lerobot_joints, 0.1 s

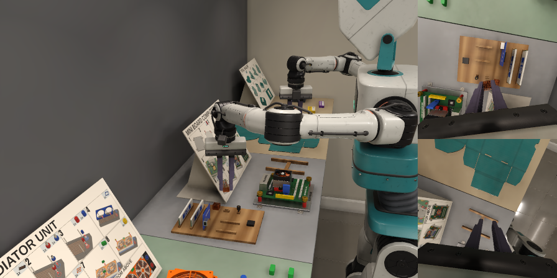R joints 96 71 -87 122 -83 97 128, 370 -310 168, 0 0 -100, -97 -23 0, 26. L joints 98 34 -103 84 97 -82 -22, 527 186 108, 0 1 -100, 95 32 1, 21. Torso joints 401. Base. Camera 190 1304 722, 31 -88 -36, -95 -32 -3
{"right_j1.pos": 96.5, "right_j2.pos": 71.4, "right_j3.pos": -87.0, "right_j4.pos": 121.8, "right_j5.pos": -83.3, "right_j6.pos": 96.7, "right_j7.pos": 127.6, "right_grip.pos": 21, "left_j1.pos": 97.7, "left_j2.pos": 33.7, "left_j3.pos": -103.1, "left_j4.pos": 84.3, "left_j5.pos": 96.9, "left_j6.pos": -82.0, "left_j7.pos": -22.2, "left_grip.pos": 16, "t1.pos": 400.8, "forward.pos": 0.0, "left.pos": 0.0, "turn_left.pos": 0.0}

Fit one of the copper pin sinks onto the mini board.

{"right_j1.pos": 96.5, "right_j2.pos": 71.5, "right_j3.pos": -87.0, "right_j4.pos": 121.8, "right_j5.pos": -83.3, "right_j6.pos": 96.7, "right_j7.pos": 127.6, "right_grip.pos": 20, "left_j1.pos": 98.0, "left_j2.pos": 32.9, "left_j3.pos": -102.0, "left_j4.pos": 92.8, "left_j5.pos": 96.5, "left_j6.pos": -82.3, "left_j7.pos": -18.7, "left_grip.pos": 0, "t1.pos": 400.8, "forward.pos": 0.2, "left.pos": 0.0, "turn_left.pos": 0.0}
